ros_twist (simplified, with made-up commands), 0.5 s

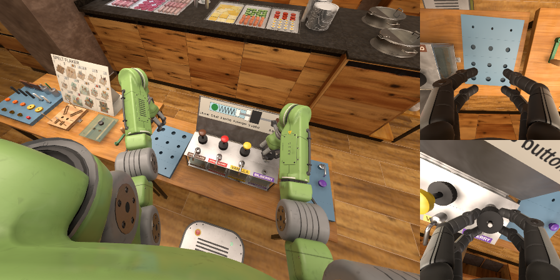R 509 -144 193, 0 0 -100, 40 -92 0, 29, tips 19 -22 146, 18 23 145, -18 22 145, -18 -22 146. L 486 415 230, 0 0 -100, 4 100 0, 44, tips 18 30 146, 18 -30 147, -18 -30 147, -18 30 147. Base. Camera 100 21 837, 52 16 -84, 28 -96 0

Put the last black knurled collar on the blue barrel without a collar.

right_twist: {linear: {x: 0.001, y: 0.001, z: -0.044}, angular: {x: 0.00, y: 0.00, z: 0.48}}
right_gripper: {position: 0.014}
right_thumb: {thumb_x: 0.000, thumb_y: 0.000, thumb_z: 0.000}
right_index: {index_x: 0.000, index_y: 0.000, index_z: 0.000}
right_middle: {middle_x: 0.000, middle_y: 0.000, middle_z: 0.000}
right_ring: {ring_x: 0.000, ring_y: 0.000, ring_z: 0.000}
left_twist: {linear: {x: 0.000, y: 0.000, z: 0.000}, angular: {x: 0.00, y: 0.00, z: 0.00}}
left_gripper: {position: 0.044}
left_thumb: {thumb_x: 0.000, thumb_y: 0.000, thumb_z: 0.000}
left_index: {index_x: 0.000, index_y: 0.000, index_z: 0.000}
left_middle: {middle_x: 0.000, middle_y: 0.000, middle_z: 0.000}
left_ring: {ring_x: 0.000, ring_y: 0.000, ring_z: 0.000}
cmd_vel: {linear: {x: 0.000, y: 0.000}, angular: {z: 0.000}}
